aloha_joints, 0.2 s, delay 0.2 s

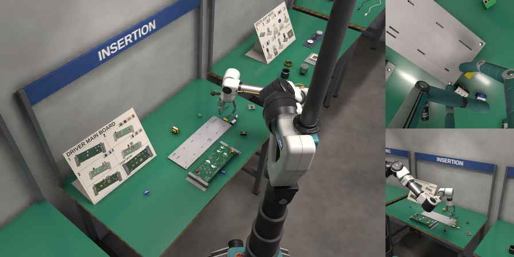R joints -47 36 44 110 50 -82 105, 151 -672 90, 9 -7 -99, -56 -83 1, 55, tips 0 53 154, 21 12 199, -21 12 200. Torso joints 524. Base. Camera 365 817 1513, -2 -70 -71, -100 3 0
[-0.813, 0.627, 0.765, 1.927, 0.876, -1.425, 1.840, 0.31, 0.000, 0.053, 0.154, 0.021, 0.012, 0.199, -0.021, 0.012, 0.200, 0.524, 0.000, 0.000, 0.000]

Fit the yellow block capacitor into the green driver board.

[-0.698, 0.717, 0.728, 1.649, 0.933, -1.468, 1.897, 0.32, 0.000, 0.053, 0.154, 0.021, 0.012, 0.200, -0.021, 0.012, 0.199, 0.523, 0.000, 0.000, 0.000]
